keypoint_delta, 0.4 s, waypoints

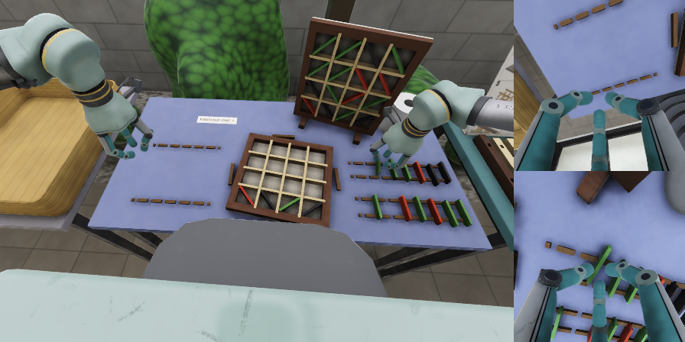R 392 550 399, 4 99 13, 97 -1 -24, 20, tips 0 -18 147, 16 9 146, -16 9 147. L -300 423 340, 0 100 0, 99 0 14, 21, tips 0 18 147, 17 -9 147, -16 -9 147. Base. Camera 599, 0 84 54, 100 0 0

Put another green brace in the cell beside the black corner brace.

R502526502500500501500501500i500500500m500500500 L500500500495500499504500501i500500500m500500500 B500500500
